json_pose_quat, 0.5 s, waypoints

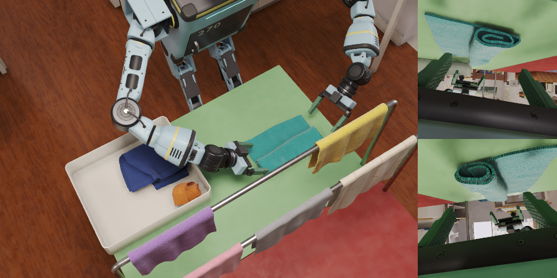R 553 -131 864, 15 80 -58, -99 11 -10, 107. L 549 161 859, 17 -79 -59, 99 13 12, 106. Base. Camera 1150 -612 2372, -44 22 -87, 51 86 -4
{"right": {"position": [0.553, -0.131, 0.864], "rotation": [0.369, -0.611, 0.647, 0.268], "gripper": 0.107}, "left": {"position": [0.549, 0.161, 0.859], "rotation": [0.373, 0.608, 0.651, -0.260], "gripper": 0.106}, "base": [0.000, 0.000, 0.000]}

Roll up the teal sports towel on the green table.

{"right": {"position": [0.556, -0.132, 0.856], "rotation": [0.362, -0.558, 0.682, 0.304]}, "left": {"position": [0.551, 0.161, 0.852], "rotation": [0.370, 0.556, 0.684, -0.295]}}
